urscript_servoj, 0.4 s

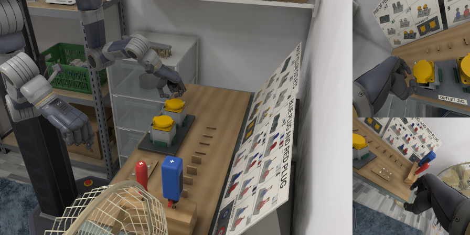R joints 22 -3 17 134 23 -99 -28, 333 -309 195, 0 0 -100, 100 0 0, 26, tips 15 18 124, 15 75 125, 6 43 74, -10 41 66, -21 39 60. L joints 10 6 -38 106 -27 -90 54, 438 132 109, 0 -1 -100, -87 -50 0, 7, tips 17 -31 106, 18 -63 108, 7 -43 74, -9 -40 66, -21 -39 59. Torso joints 666. Base. Camera 817 -887 743, -28 78 -55, 95 33 -1
servoj([0.3795, -0.0595, 0.3027, 2.3308, 0.4100, -1.7271, -0.4955]) # right
rq_move(186) # right
set_thumb([0.015, 0.018, 0.124]) # right
set_index([0.015, 0.075, 0.125]) # right
set_middle([0.006, 0.043, 0.074]) # right
set_ring([-0.010, 0.041, 0.066]) # right
set_little([-0.021, 0.039, 0.060]) # right
servoj([0.1700, 0.1047, -0.6565, 1.8533, -0.4671, -1.5636, 0.9344]) # left
rq_move(237) # left
set_thumb([0.017, -0.031, 0.106]) # left
set_index([0.018, -0.063, 0.108]) # left
set_middle([0.007, -0.043, 0.074]) # left
set_ring([-0.009, -0.040, 0.066]) # left
set_little([-0.021, -0.039, 0.059]) # left
set_torso([0.666])
set_base([0.000, 0.000, 0.0000])

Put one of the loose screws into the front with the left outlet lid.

rq_move(185) # right
servoj([0.0839, 0.2189, -0.6957, 1.8664, -0.3862, -1.6508, 0.8864]) # left
rq_move(234) # left
set_thumb([0.018, -0.030, 0.106]) # left
set_index([0.017, -0.063, 0.108]) # left
set_little([-0.022, -0.039, 0.059]) # left
set_base([0.000, 0.000, 0.0002])
